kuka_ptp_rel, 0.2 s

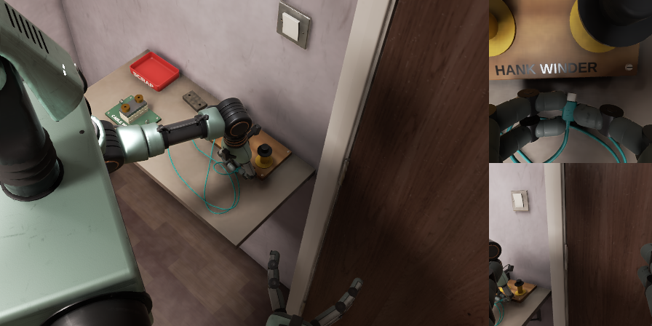R joints -32 9 126 99 -40 0, 411 -94 335, 70 71 7, 71 -70 4, 126, tips 0 -75 146, 12 74 147, -12 74 147. L joints 4 16 81 15 -80 108, 457 359 19, 9 3 -100, 35 -94 0, 5, tips 0 11 130, 12 -11 132, -12 -11 129. Torso joints 882. Base. Camera 134 -403 1195, 24 54 -81, 93 -38 2

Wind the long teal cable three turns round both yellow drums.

R: PTP_REL {A1 0.15, A2 -0.14, A3 -0.10, A4 -0.24, A5 -0.10, A6 0.16}
L: PTP_REL {A1 -4.20, A2 -4.32, A3 6.55, A4 -7.00, A5 4.87, A6 0.15}
L: GRIP(0.0)
L: SET_index({index_x 0.0, index_y 1.2, index_z -0.5})
L: SET_middle({middle_x 0.0, middle_y 1.1, middle_z -0.4})
